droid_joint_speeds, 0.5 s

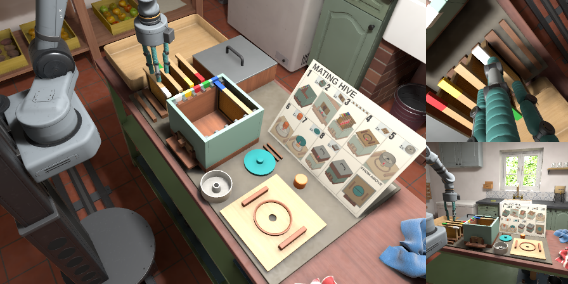R joints -60 66 15 119 -14 54 69, 436 103 204, 0 0 -100, -100 -1 0, 43. Torso joints 808. Camera 85 -747 942, 35 52 -78, 83 -56 0

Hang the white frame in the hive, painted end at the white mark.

[-0.32, 0.08, 0.36, -0.04, 0.11, -0.39, 0.37, 0.66, 0.002]
